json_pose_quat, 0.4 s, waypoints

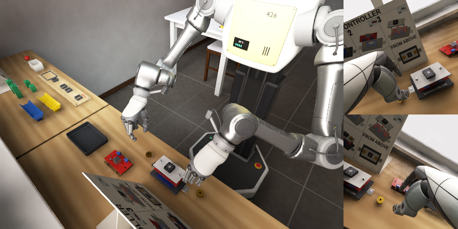R 606 -170 102, 1 16 -99, 100 0 1, 25, tips 14 22 134, 16 79 136, 7 47 80, -11 43 71. L 613 88 103, 0 -25 -97, -100 -1 0, 25, tips 14 -22 134, 16 -79 136, 7 -47 80, -11 -43 72. Base. Camera 924 274 690, -55 -49 -68, -66 75 0
{"right": {"position": [0.606, -0.170, 0.102], "rotation": [0.054, -0.706, -0.704, -0.060], "gripper": 0.025, "thumb": [0.014, 0.022, 0.134], "index": [0.016, 0.079, 0.136], "middle": [0.007, 0.047, 0.080], "ring": [-0.011, 0.043, 0.071]}, "left": {"position": [0.613, 0.088, 0.103], "rotation": [0.088, 0.705, -0.698, 0.091], "gripper": 0.025, "thumb": [0.014, -0.022, 0.134], "index": [0.016, -0.079, 0.136], "middle": [0.007, -0.047, 0.080], "ring": [-0.011, -0.043, 0.072]}, "base": [0.000, 0.000, 0.000]}

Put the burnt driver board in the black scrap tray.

{"right": {"position": [0.605, -0.205, 0.128], "rotation": [0.002, -0.707, -0.707, -0.003], "gripper": 0.024, "middle": [0.006, 0.047, 0.079]}, "left": {"position": [0.624, 0.006, 0.093], "rotation": [0.004, 0.708, -0.706, 0.005], "middle": [0.006, -0.047, 0.080]}}
